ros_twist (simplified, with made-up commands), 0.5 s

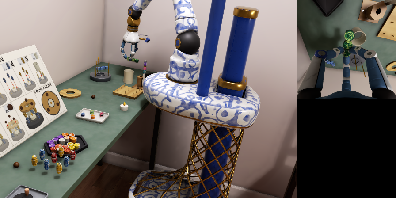R 418 -224 915, 6 -3 -100, 35 94 -1, 17, tips 0 -17 146, 14 8 146, -15 8 146. Base. Camera -198 1416 1405, 26 -89 -39, -94 -32 10

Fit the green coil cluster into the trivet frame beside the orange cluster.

twist: {linear: {x: -0.030, y: 0.181, z: 0.020}, angular: {x: -0.05, y: -0.05, z: 0.72}}
gripper: {position: 0.003}
thumb: {thumb_x: 0.000, thumb_y: 0.000, thumb_z: 0.000}
index: {index_x: 0.000, index_y: 0.000, index_z: 0.000}
middle: {middle_x: 0.000, middle_y: 0.000, middle_z: 0.000}
cmd_vel: {linear: {x: 0.000, y: 0.000}, angular: {z: 0.000}}
